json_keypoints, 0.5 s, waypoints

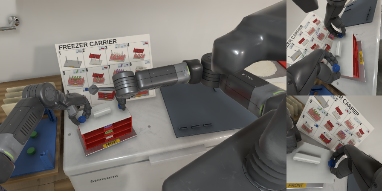R 523 -22 136, 1 0 -100, 90 -43 1, 17, tips 11 30 124, 24 63 125, 6 61 125, -10 43 56, -22 42 51. L 543 140 137, -1 0 -100, -44 90 1, 27, tips 17 -25 124, 24 -66 126, 6 -68 125, -10 -42 57, -22 -41 51. Base. Camera -43 246 782, 61 -39 -69, -54 -84 0
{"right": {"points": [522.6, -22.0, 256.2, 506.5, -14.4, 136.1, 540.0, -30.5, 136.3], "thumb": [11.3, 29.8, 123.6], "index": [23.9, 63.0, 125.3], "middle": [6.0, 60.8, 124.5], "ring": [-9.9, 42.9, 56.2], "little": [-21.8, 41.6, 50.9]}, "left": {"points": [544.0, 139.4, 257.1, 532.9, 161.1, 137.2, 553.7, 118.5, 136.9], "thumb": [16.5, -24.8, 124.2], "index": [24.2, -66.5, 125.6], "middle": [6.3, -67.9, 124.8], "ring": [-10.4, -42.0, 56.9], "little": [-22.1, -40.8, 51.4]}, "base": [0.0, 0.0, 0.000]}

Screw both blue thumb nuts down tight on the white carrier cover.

{"right": {"points": [524.2, -21.3, 256.9, 513.8, -16.4, 136.9, 534.3, -26.2, 136.9], "thumb": [24.7, 48.0, 117.5], "index": [22.1, 51.2, 121.2], "middle": [5.9, 56.0, 122.4], "ring": [-10.0, 42.8, 55.9], "little": [-21.3, 41.3, 51.2]}, "left": {"points": [543.7, 140.2, 257.8, 529.7, 153.3, 137.8, 557.3, 125.7, 137.9], "thumb": [15.4, -27.8, 124.3], "index": [23.9, -64.0, 125.3], "middle": [6.3, -62.7, 124.9], "ring": [-10.1, -40.2, 66.4], "little": [-21.0, -39.3, 60.0]}, "base": [0.5, -0.5, 0.001]}
